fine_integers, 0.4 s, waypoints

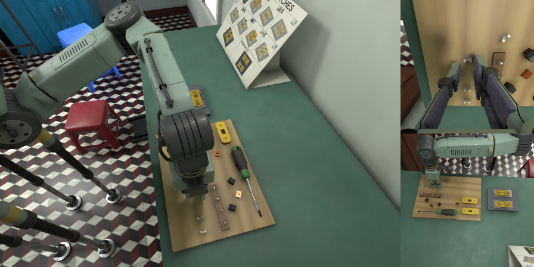R 646 -175 53, 0 0 -100, 99 14 0, 20. Camera 651 -358 552, 5 58 -81, 99 -11 -2
64605,-17476,5281,20625,23641,14,2035

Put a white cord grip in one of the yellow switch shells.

64695,-17481,3449,20928,23380,13,2037
